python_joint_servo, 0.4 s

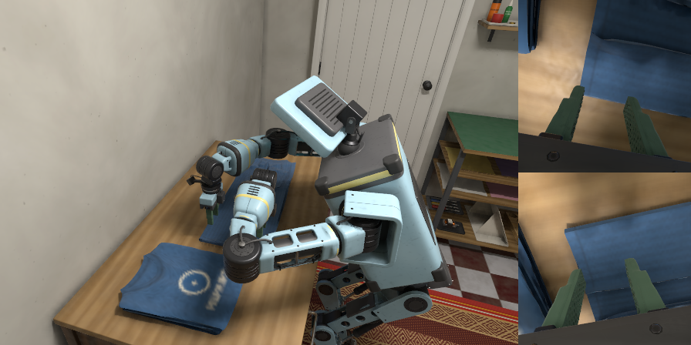R joints 125 -12 -92 49 95 -91 -120, 568 99 90, -1 0 -100, 1 -100 0, 44. L joints 116 36 -81 128 90 -97 93, 381 116 89, 1 0 -100, 1 -100 0, 44. Torso joints 346. Base. Camera 189 1021 899, 19 -83 -53, -97 -24 3
right.servo_j([2.177, -0.211, -1.610, 0.847, 1.655, -1.580, -2.098])
right.gripper.move(0.044)
left.servo_j([2.029, 0.623, -1.410, 2.238, 1.572, -1.697, 1.617])
left.gripper.move(0.044)
torso.move(0.346)
base.move(0.000, 0.000, 0.000)

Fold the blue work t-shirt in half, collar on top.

right.servo_j([2.107, -0.255, -1.631, 0.781, 1.611, -1.532, -2.120])
right.gripper.move(0.050)
left.servo_j([1.956, 0.619, -1.467, 2.242, 1.464, -1.656, 1.619])
left.gripper.move(0.051)
